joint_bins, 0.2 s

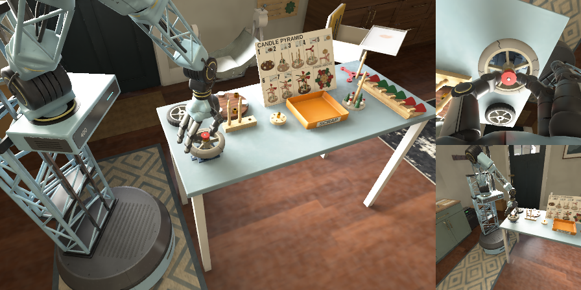R joints 29 41 51 130 -58 37 -153, 532 110 113, 0 0 -100, -78 -63 0, 27, tips 0 -26 175, 30 95 177, 0 25 177, -30 95 177. Torso joints 544. Base. Camera 696 -636 803, -11 70 -70, 99 13 -3

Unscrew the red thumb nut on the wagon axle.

126 127 126 128 130 127 137 42 128 114 133 128 128 128 128 150 137 128 128 128 128 128 128 128
